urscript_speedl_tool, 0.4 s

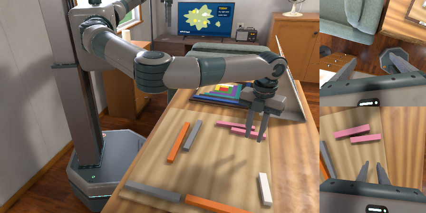R 311 510 641, 0 100 1, 78 1 -63, 30. L 45 302 1569, 0 100 0, 7 0 -100, 128. Base. Camera 595, -2 51 86, 100 3 0

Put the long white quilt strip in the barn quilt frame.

speedl(in_tool([-0.196, 0.124, 0.006, -0.01, 0.00, -0.55]), a=5) # right
rq_move(195) # right
speedl(in_tool([0.000, 0.000, 0.000, 0.00, 0.00, 0.00]), a=5) # left
rq_move(0) # left
set_base([0.000, 0.000, 0.000])
